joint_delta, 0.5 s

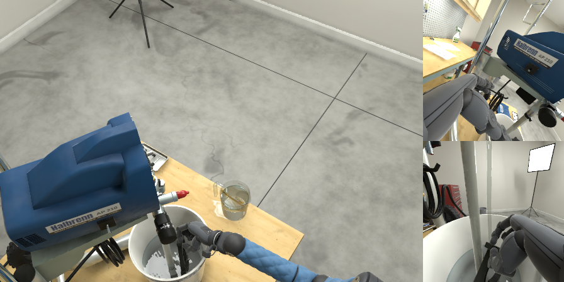R joints 21 15 -10 95 10 -46 54, 641 -234 248, 45 47 -76, 84 -50 20, 0, tips 15 34 109, 25 54 109, 6 45 63, -14 42 56. L joints 43 4 -18 137 17 -98 90, 511 59 578, 39 -84 -39, -90 -44 5, 96, tips 17 13 122, 29 -106 123, 6 -107 125, -18 -107 121. Torso joints 321. Camera 151 213 1649, 37 -49 -79, -82 -57 -3

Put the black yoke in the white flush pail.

R500500500500500500500512t501492499i501511499m500500506r500498507
